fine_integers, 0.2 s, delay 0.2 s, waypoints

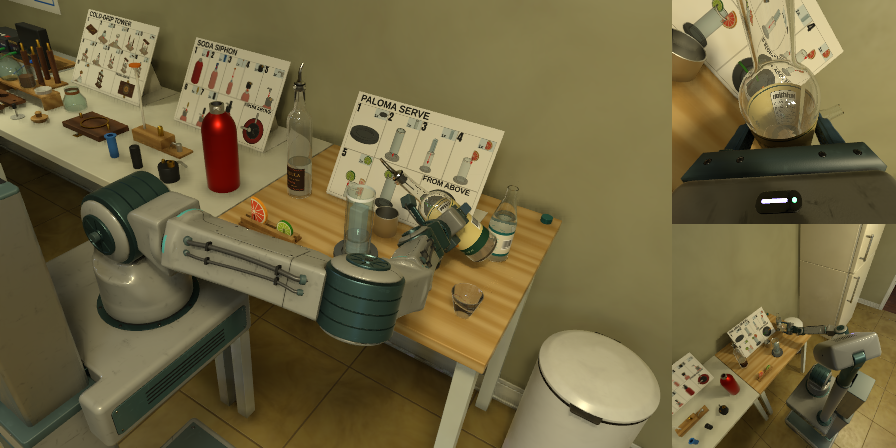R 641 -304 140, 96 10 -26, 27 -54 80, 75. Base. Camera -302 -602 774, 69 44 -57, 57 -82 4
64063,-30412,13996,18509,10938,15002,7503,0,0,0

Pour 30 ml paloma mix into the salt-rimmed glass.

64235,-30842,14556,16941,11167,14323,6036,8,-1,2
